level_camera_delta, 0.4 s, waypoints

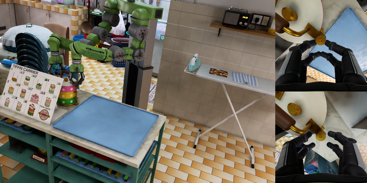R -505 757 1608, 0 100 0, -91 0 -42, 42, tips 18 -32 147, 18 26 147, -18 24 147, -18 -26 146. L -335 757 1503, 0 100 0, 97 0 26, 18, tips 18 15 146, 18 -19 147, -18 -6 143, -18 5 143. Base. Camera 1761, 5 46 89, 99 -11 0

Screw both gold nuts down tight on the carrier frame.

R500500500500500500492t500507500i500499500m500500500r500500500 L500500500501501499484t500491496i500519493m500508496r500492496
